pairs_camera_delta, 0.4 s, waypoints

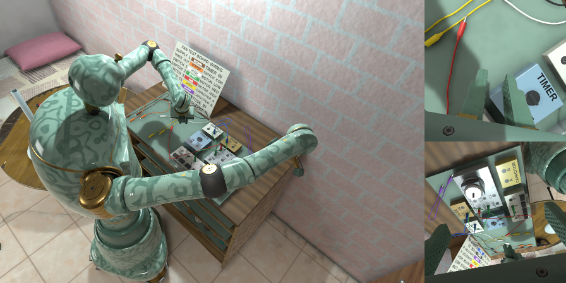R 191 67 961, -33 35 88, -73 49 -48, 110. L -148 -104 1359, -6 35 93, 100 4 5, 20. Base. Camera 1948, 7 -63 -77

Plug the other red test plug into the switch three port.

R: position x=+0 y=+0 z=+0 | L: position x=-76 y=+25 z=+70 rotation rx=+23.1 ry=+6.3 rz=+6.1 | base forward=+0 left=+0 turn_left=+0.0
